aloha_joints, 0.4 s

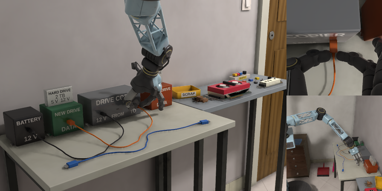R joints -29 85 -59 95 120 39 24, 869 -181 828, 48 -20 -86, -35 -94 3, 10, tips 0 -19 158, 30 95 176, 0 14 161, -30 94 176. Torso joints 647. Camera 56 865 1242, 58 -77 -27, -80 -60 -2
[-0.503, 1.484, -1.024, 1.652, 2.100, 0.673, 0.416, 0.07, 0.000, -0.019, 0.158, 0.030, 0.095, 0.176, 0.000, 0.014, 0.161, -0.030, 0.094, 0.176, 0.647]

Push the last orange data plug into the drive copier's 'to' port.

[-0.507, 1.464, -1.024, 1.662, 2.074, 0.661, 0.442, 0.10, 0.000, -0.022, 0.158, 0.030, 0.099, 0.174, 0.000, 0.018, 0.161, -0.030, 0.098, 0.174, 0.647]
